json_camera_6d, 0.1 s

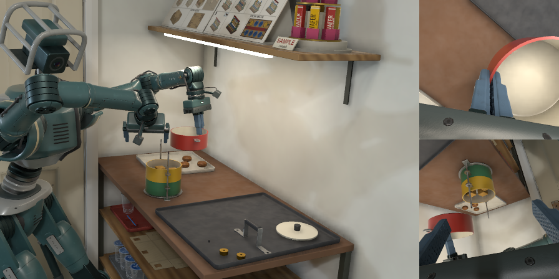R -201 -4 1677, -9 49 87, -100 -3 -9, 110. L -35 -31 1951, 11 98 14, -58 18 -79, 2. Base. Camera 725, 5 -97 -26
{"right": {"position": [-0.201, -0.004, 1.677], "rotation": [0.016, 0.873, -0.488, -0.995, -0.031, -0.090], "gripper": 0.110}, "left": {"position": [-0.035, -0.031, 1.951], "rotation": [0.806, -0.005, -0.592, -0.581, 0.183, -0.793], "gripper": 0.002}, "base": [0.000, 0.000, 0.000]}

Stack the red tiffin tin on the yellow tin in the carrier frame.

{"right": {"position": [-0.201, -0.004, 1.677], "rotation": [0.017, 0.872, -0.489, -0.996, -0.031, -0.089], "gripper": 0.110}, "left": {"position": [-0.077, -0.042, 1.984], "rotation": [0.776, 0.009, -0.630, -0.623, 0.167, -0.764], "gripper": 0.000}, "base": [0.000, 0.000, 0.000]}
